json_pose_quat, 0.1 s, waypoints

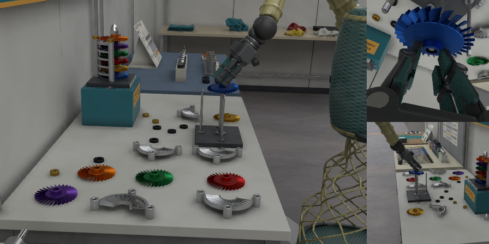R 580 341 232, 56 31 -77, -49 87 -1, 27. Base. Camera 262 1955 579, 26 -92 -30, -96 -28 3
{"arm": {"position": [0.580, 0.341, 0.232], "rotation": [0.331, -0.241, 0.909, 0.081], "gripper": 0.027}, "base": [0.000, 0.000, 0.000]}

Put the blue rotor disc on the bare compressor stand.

{"arm": {"position": [0.579, 0.341, 0.193], "rotation": [0.330, -0.245, 0.908, 0.083], "gripper": 0.000}}
